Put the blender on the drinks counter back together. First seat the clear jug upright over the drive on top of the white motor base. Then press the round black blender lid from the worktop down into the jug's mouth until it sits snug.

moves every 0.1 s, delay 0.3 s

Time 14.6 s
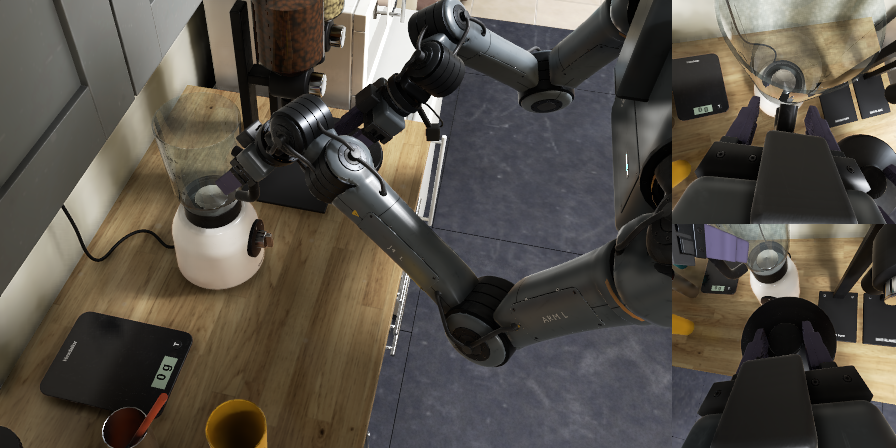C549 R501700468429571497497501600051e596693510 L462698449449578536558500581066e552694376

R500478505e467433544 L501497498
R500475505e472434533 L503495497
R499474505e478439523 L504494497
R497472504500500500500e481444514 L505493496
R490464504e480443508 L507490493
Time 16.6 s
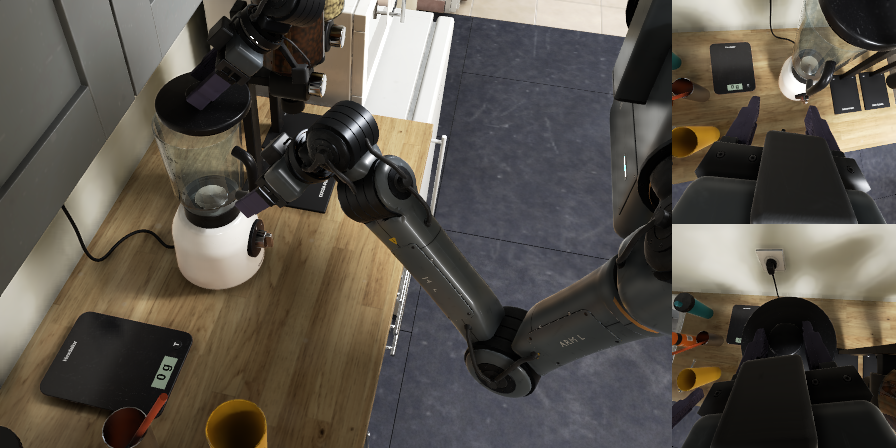C549 R445666460430571499498500600051e545619514 L474681419445578531549500587066e560700366

hold
hold
R500504500
R499507500
R500509501
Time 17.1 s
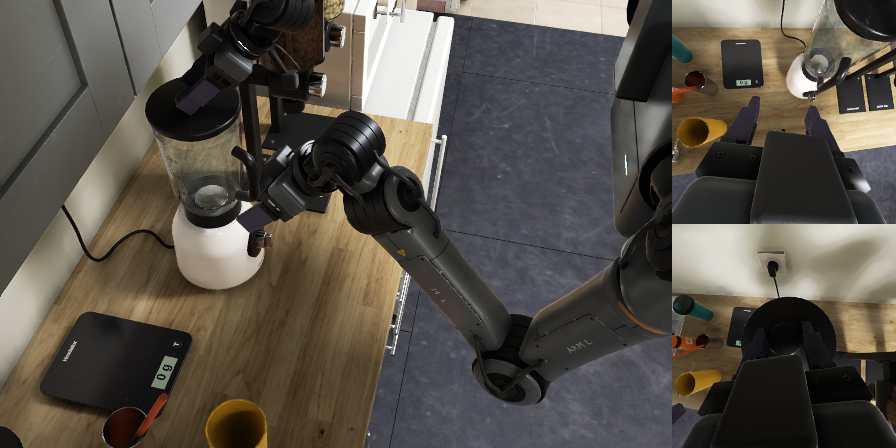C549 R444667460429571499498500600051e545620514 L474680415444578529546500589066e561700365

R500509500
R500510500
R500511500
R501516501 L500500500
R501521501
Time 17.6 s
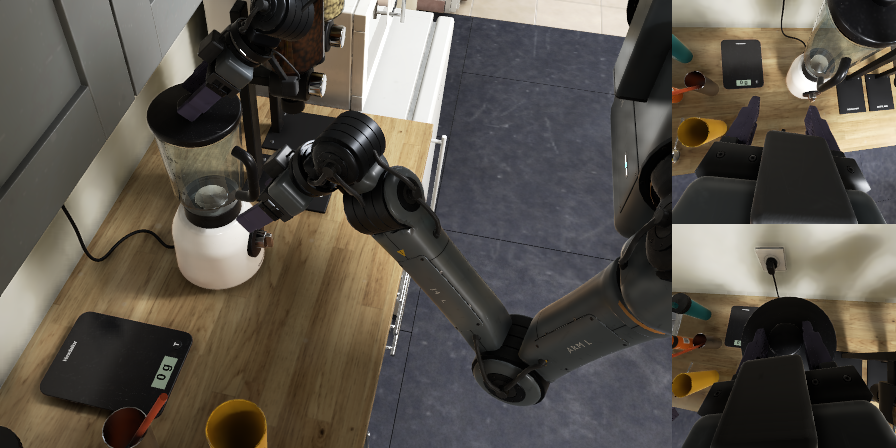C549 R444671460430571499498500600051e545622514 L474681415444578529546500589066e561700365

R501520501
R503521501
R503519501
R503516501
R503511500
